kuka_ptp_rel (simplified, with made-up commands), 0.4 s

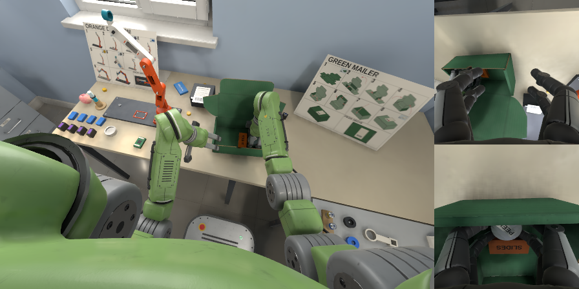R joints -17 9 47 45 135 127 -36, 550 -56 23, -1 0 -100, -99 -13 1, 40, tips 19 -28 147, 18 28 147, -18 28 147, -18 -28 147. L joints -1 -35 51 115 142 135 44, 420 141 140, 40 -21 -89, 9 98 -19, 83, tips 18 50 147, 18 -49 147, -18 -49 147, -18 49 147. Torso joints 637. Base. Camera 97 16 726, 48 12 -87, 24 -97 0

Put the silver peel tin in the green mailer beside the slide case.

R: PTP_REL {A1 0.06, A2 -3.89, A3 15.03, A4 -2.08, A5 -10.78, A6 15.79, A7 -10.19}
R: GRIP(69.4)
R: SET_thumb({thumb_x 0.1, thumb_y -16.1, thumb_z -0.5})
R: SET_index({index_x 0.0, index_y 16.5, index_z -0.5})
R: SET_middle({middle_x 0.0, middle_y 16.5, middle_z -0.5})
R: SET_ring({ring_x 0.0, ring_y -15.9, ring_z -0.5})
L: GRIP(83.5)
